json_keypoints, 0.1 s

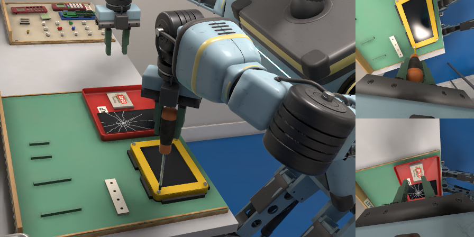R 417 -374 162, -2 -1 -100, -100 -1 2, 34. L 432 78 196, -1 -1 -100, -84 54 0, 29. Base. Camera 758 813 708, -36 -78 -52, -93 35 13
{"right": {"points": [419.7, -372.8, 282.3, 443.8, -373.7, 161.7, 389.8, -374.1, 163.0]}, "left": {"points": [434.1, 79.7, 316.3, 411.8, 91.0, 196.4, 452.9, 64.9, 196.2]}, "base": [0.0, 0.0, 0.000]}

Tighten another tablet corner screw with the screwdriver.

{"right": {"points": [419.7, -373.0, 282.2, 443.8, -373.9, 161.6, 389.8, -374.2, 162.9]}, "left": {"points": [433.6, 78.3, 317.3, 422.4, 78.0, 197.4, 442.4, 75.8, 197.2]}, "base": [-0.1, -0.1, 0.000]}
